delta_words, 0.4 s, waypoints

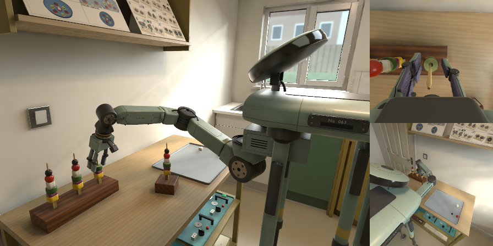R -373 432 878, -29 94 18, 51 0 86, 47. Base. Camera 574, 0 27 96, 100 -1 0

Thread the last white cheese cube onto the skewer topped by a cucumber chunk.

R right 61 up 11 near 24 cw 5 B500500500
